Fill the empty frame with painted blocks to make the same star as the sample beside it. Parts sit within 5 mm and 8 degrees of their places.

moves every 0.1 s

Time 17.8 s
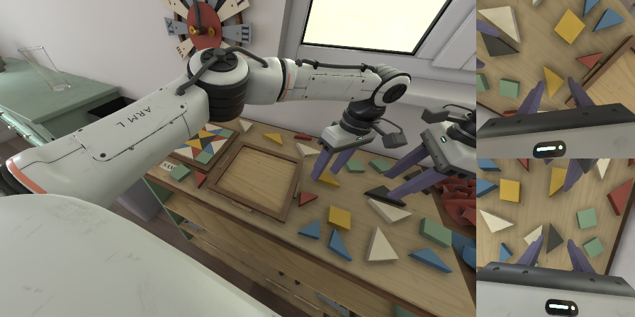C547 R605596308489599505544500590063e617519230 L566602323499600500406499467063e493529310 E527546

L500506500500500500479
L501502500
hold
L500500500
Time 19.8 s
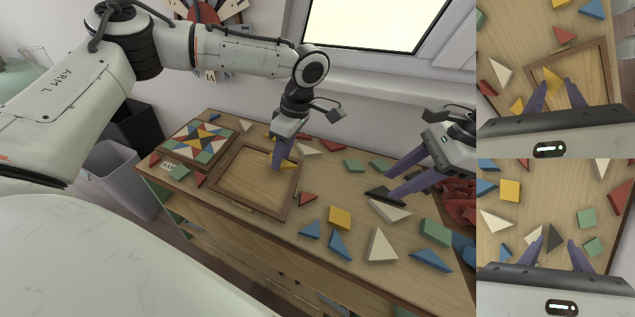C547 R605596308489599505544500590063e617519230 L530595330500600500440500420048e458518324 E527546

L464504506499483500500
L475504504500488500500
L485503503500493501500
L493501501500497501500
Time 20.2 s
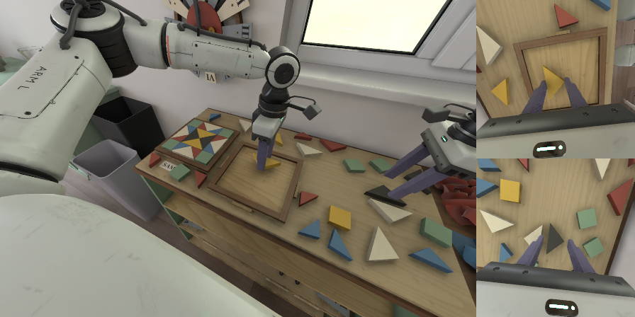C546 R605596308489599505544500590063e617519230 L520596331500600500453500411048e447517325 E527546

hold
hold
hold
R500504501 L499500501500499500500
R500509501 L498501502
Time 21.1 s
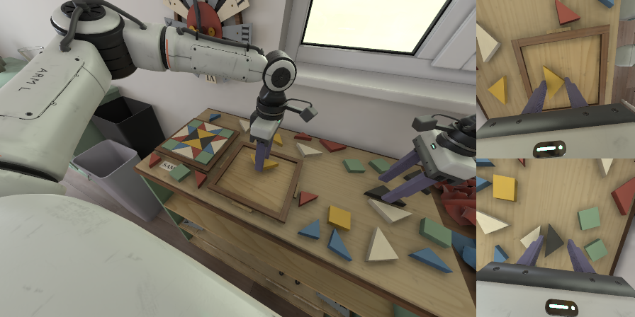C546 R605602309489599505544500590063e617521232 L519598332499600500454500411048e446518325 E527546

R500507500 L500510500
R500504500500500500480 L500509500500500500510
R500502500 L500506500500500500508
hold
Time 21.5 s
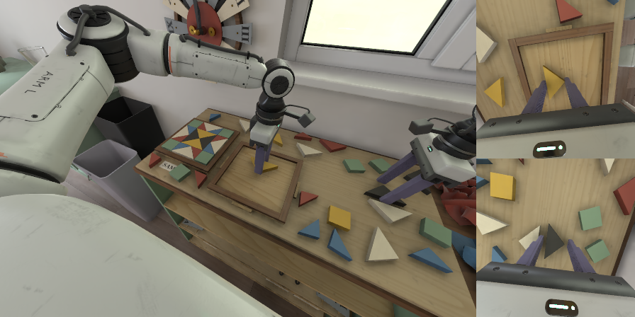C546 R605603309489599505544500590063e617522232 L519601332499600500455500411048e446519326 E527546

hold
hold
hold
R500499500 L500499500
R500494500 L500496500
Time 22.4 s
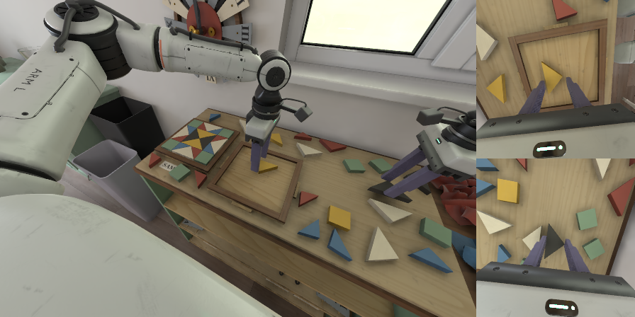C547 R604597309489599506544500590048e616519231 L516597332500600500452500412056e442518325 E527546

R500495500e504512499 L496497500
Re506520499
Re505520500
Re504519500
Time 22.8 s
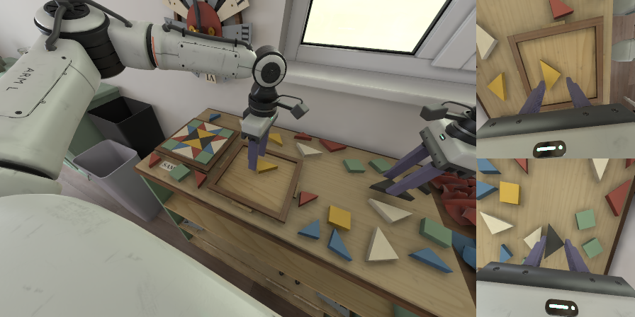C546 R604595309489599505545500589048e618526231 L515596332500600500451500413056e441517325 E527546

Re503520501
Re502520502
R497500501500502500500e501518502 L495500501500502500492e496497499
R487497503500506500500e499509504 L477498503499507500500
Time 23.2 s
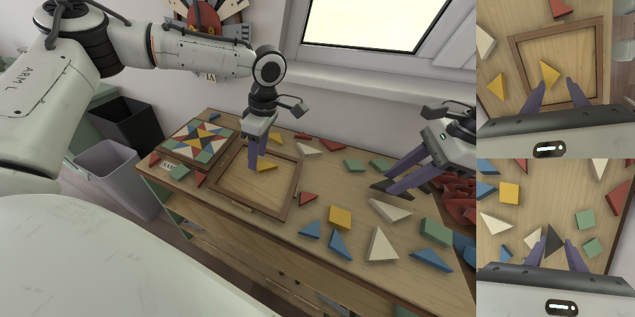C547 R604595309489599506546500589048e619534231 L514596332500600500450500413056e440517325 E527546

R475496505500512499500 L460497505499512499500
R462497508500517499500 L449499505499515498500
R454499509500521500500 L446500505499517499500
R451500510500524501500 L446500506498517500500
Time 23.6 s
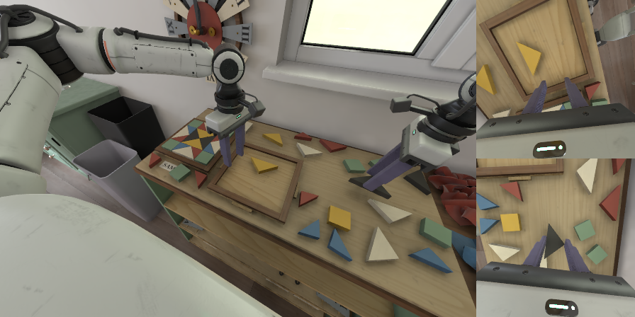C547 R589594312491599508566500575048e617534236 L494596335503600498433501426048e419520322 E527546

R450500511500525501500 L447500506498516500500
R449500511500525500500 L446500506498516500500e456512479
R449500510500525500500 L446500506499517500500e459510476
R449500510500525500500 L446500505498517500500
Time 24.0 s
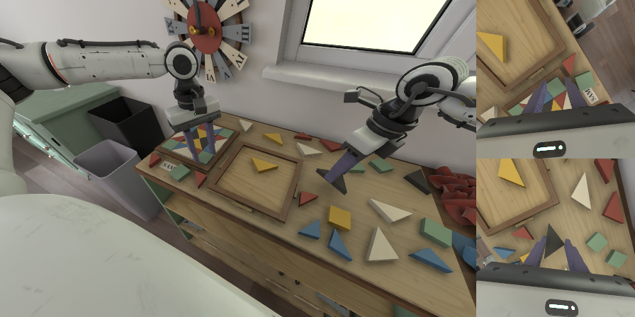C547 R567594317495599510589500546048e609532246 L471595337503600495416500445048e399526312 E527546

R450500511500525501500 L446500505498516500500
R450500511501525501500 L446500506498516500500
R449499510501525500500 L448499506498516500500
R449499510500525500500 L453498505499515500500
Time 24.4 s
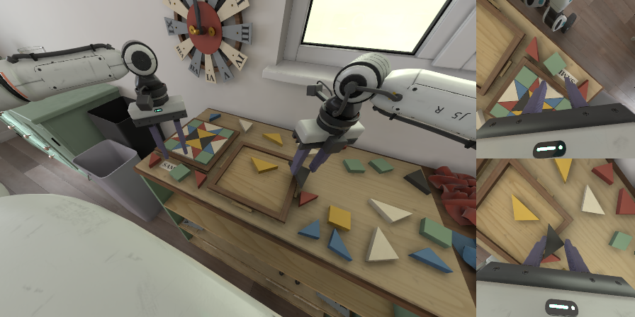C546 R545594322499599512599500510048e595530258 L447595340503600491406500467048e385533301 E527546

R450500511500525500500 L461498504499512500500
R450501511500525500500 L474498503499508501500
R451501510501524500500 L485499502500505501500
R456502509501521500500 L493499501500503501500
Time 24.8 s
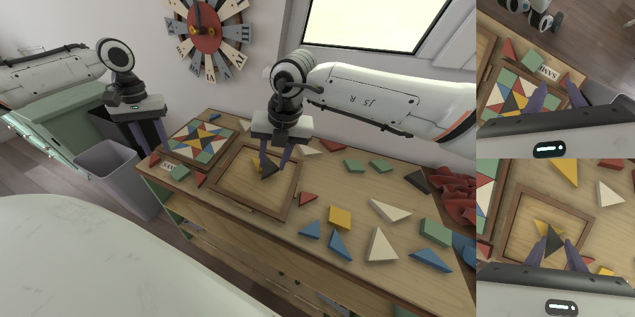C547 R523595327504599511596499473048e575529268 L435594341502599490402500480048e380536296 E527546

R464503508501518501500
R475504505501512501500
R486503503500507500500
R494501501500503500500
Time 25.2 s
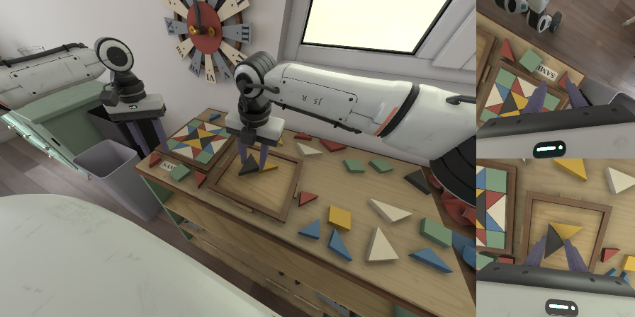C546 R511596329506599510589500455048e562529271 L434594341502599490402500481048e380536296 E527546

hold
hold
hold
R500502501
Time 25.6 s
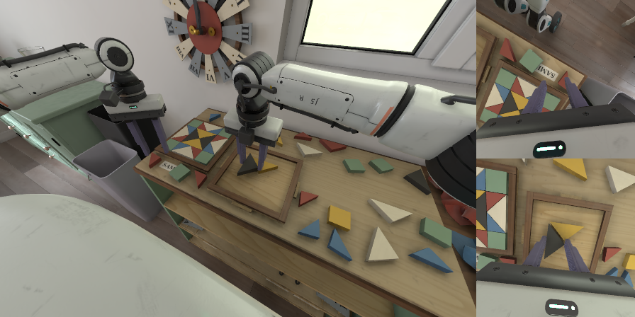C546 R511596329506599511589500454048e562529271 L434594341502599490402500481048e380536296 E527546

R501505501
R501507500
R501508500
R501508500500501500500
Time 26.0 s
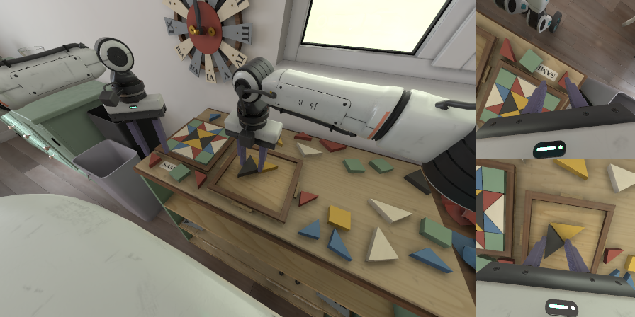C546 R511599330506599511589500454048e562531271 L434594341502599490402500481048e380536296 E527546

R501506500500501500510
R500503500500500500508
hold
hold
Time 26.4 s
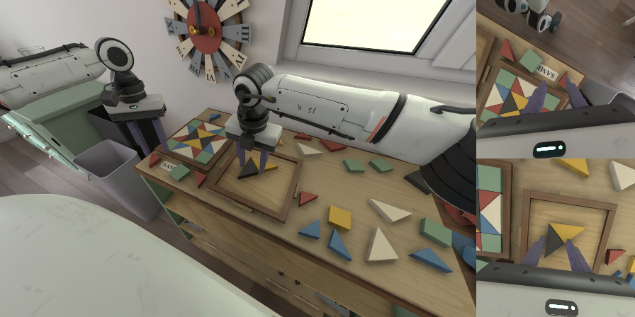C546 R512600330506599511589500454058e563532271 L434594341502599490402500481048e381536296 E527546

hold
R501496500 L498501501
R502492500 L495502501
R508488500 L491503501499500500500
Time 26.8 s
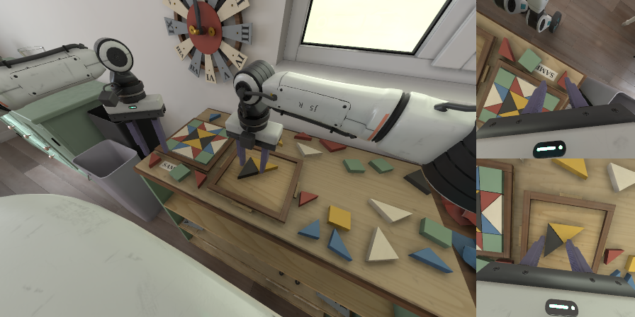C547 R512599330506599511589500454056e563531271 L434595341502599490402500481048e380536295 E527546

R516486499501500500507 L489504502
R529489498 L490504502
R540494498502499499500 L493502501
R548498497 L497501500499500500500
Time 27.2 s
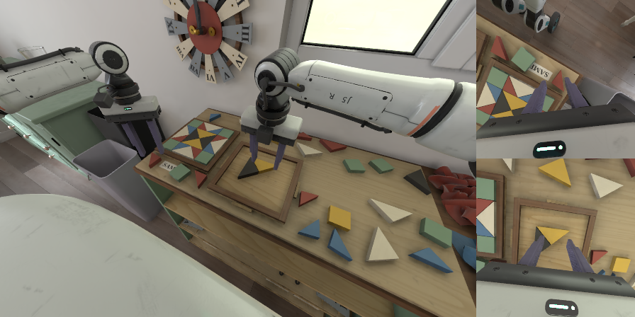C546 R524594329506599513589500454063e574528268 L430596342502599489402500481048e379538294 E527546

R551500497501500499500
R552501497502500499500
R552501497502499498500
R552500497502499498500e533496479
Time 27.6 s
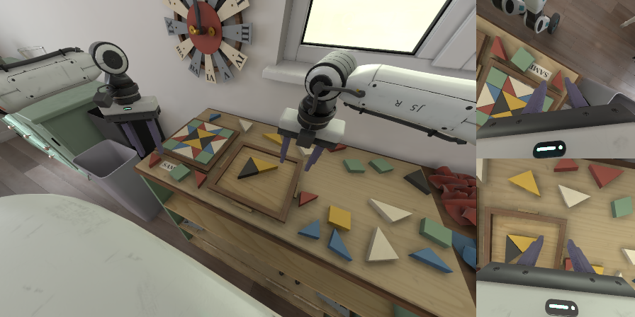C546 R546594328508598516589500455063e591528260 L429596342502599488402499481048e379538294 E527546

R552500497502500499500
R552500497502500499500
R552500497502499499500
R551500497502499498500
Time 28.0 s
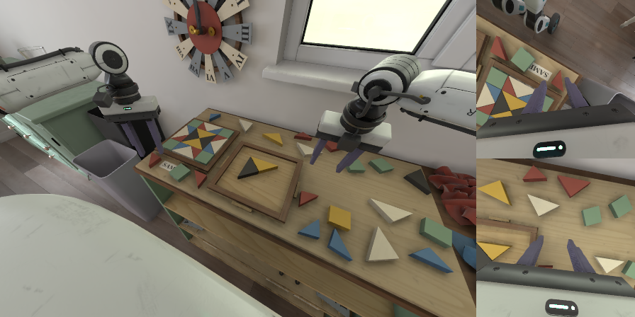C546 R569594326509598520590501456063e604528250 L429596342502599488402499481048e379537294 E527546

R551500497502500498500
R552500497502500499500
R553500497502500499500
R552500497502500499500
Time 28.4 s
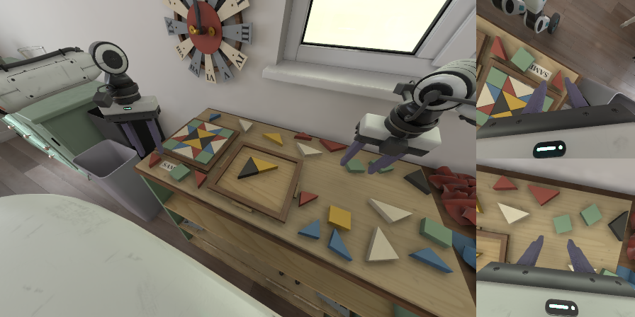C546 R592594324511597523590500457063e613529240 L429596342502599488402499481048e379537294 E527546

R551500497502499499500
R552500497502499498500
R552500497502500498500
R552500497502500499500
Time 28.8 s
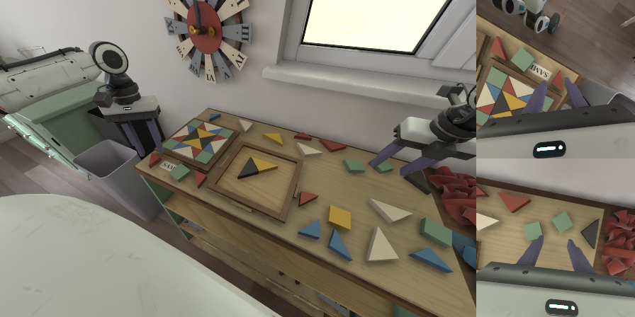C546 R614594323512596526590500457063e619531232 L429596342502599488402499481048e379537294 E527546

R551501497503499499500
R546503497
R539504498502500498500
R528504499e502501495
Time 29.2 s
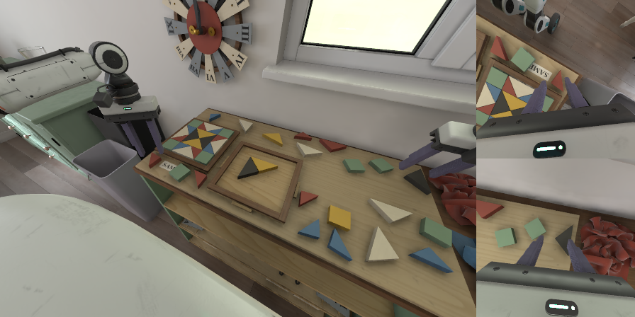C546 R634595321513595529591500458063e621534227 L429596342502599488402499481048e379537294 E527546

R517504499e501500497
R508502500e500500498
Re499498499
Le500502499
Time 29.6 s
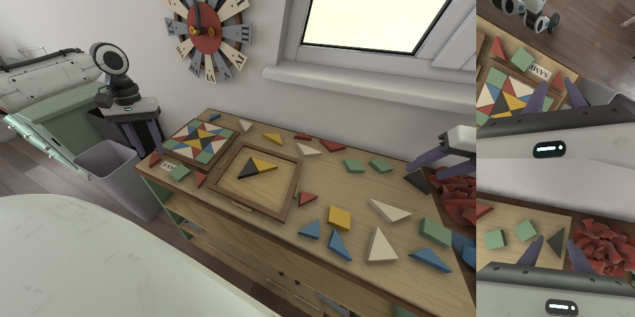C546 R639596321514595529591500458063e621533227 L429596342502599488402499481048e379537294 E527546

hold
hold
hold
R500500500
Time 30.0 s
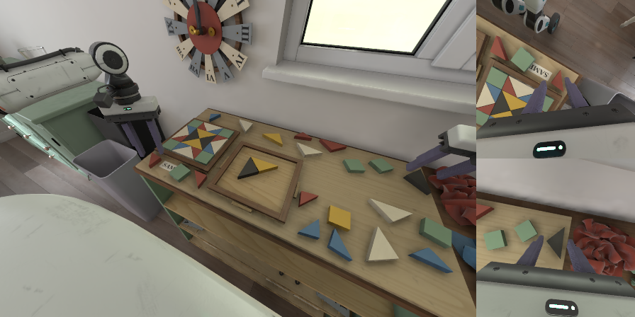C547 R639596321514595529591500458063e621533227 L429596342502599488402499481048e379537294 E527546

L499503500
L499508500
L499513500
L499515500
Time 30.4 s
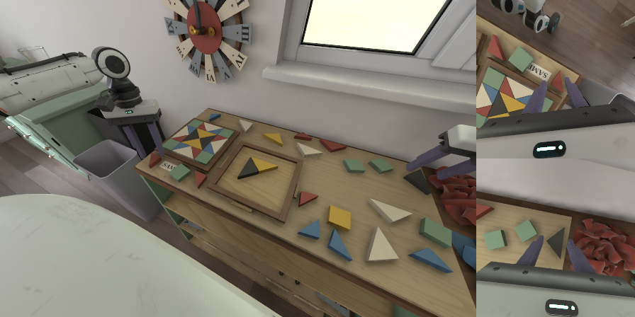C546 R639596321514595529591500458063e621533227 L429599342502599488402499481048e379538294 E527546

L499512500
L500508500
L500504499501500500480
hold
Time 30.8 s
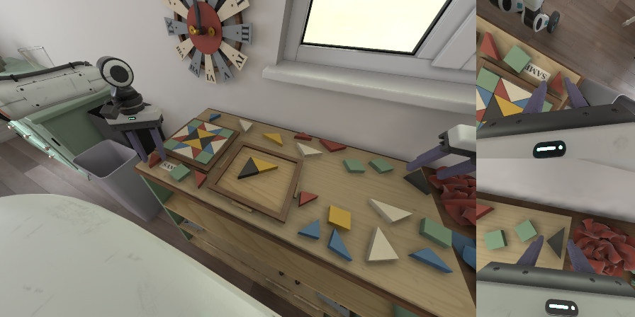C547 R639596321514595529591500458063e621533227 L429603342502599488402499481048e379539293 E527546

hold
L500500501
hold
hold
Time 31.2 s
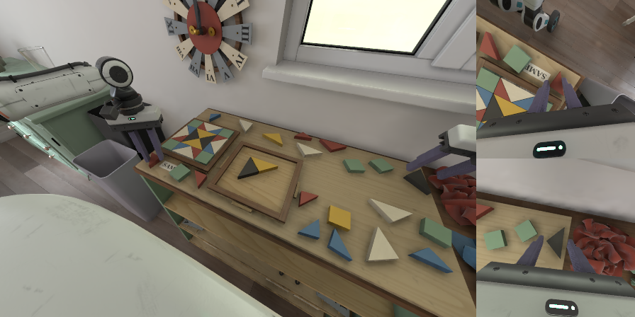C546 R639596321514595529591500458063e621533227 L429603342502599489402500481033e379539293 E527546

L500497500
L500491500
L501485500
L502480499499501500500
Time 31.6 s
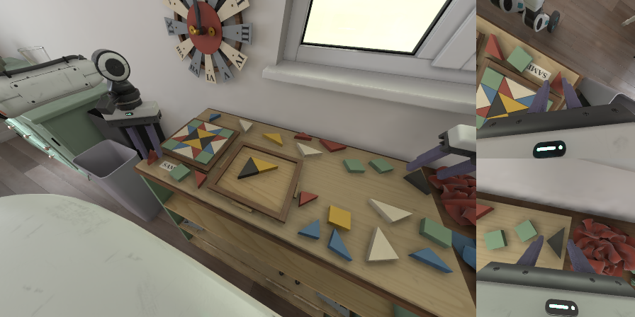C546 R639596321514595529591500458063e621533227 L429599342502599489402500481033e379538293 E527546

L508482498499505500500
L517488496500510500500
L527494493500516500500
L537498491500523500500e516486519
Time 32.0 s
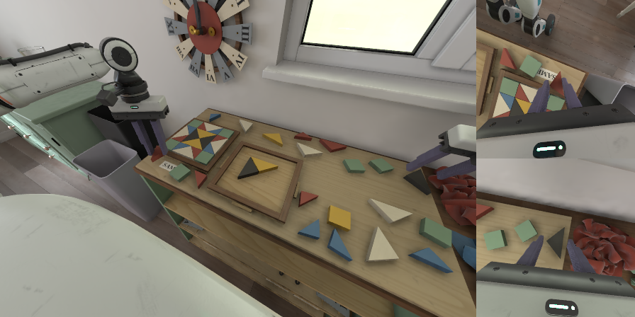C546 R639596321514595529591500458063e621533227 L438594340499599488400499500033e382536297 E527546

L545500490500527500500e522481524
L548500488500529500500e526482526
Re500503499 L548500488500529499500
L548501488499529499500
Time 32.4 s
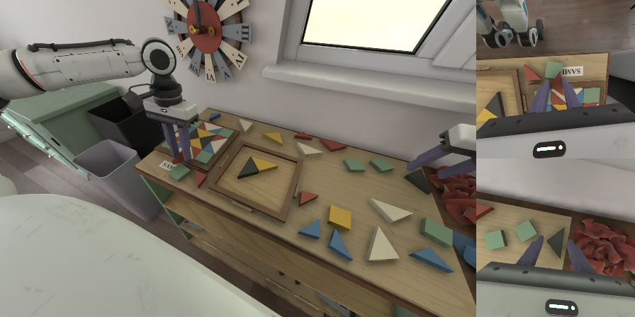C546 R639596321514595529591500458063e621532227 L458593335494599490409499542033e393527308 E527546

L548500488499529499500e536485525
L548499488500529499500e539483523
L548500488500529499500
L548501488500529499500
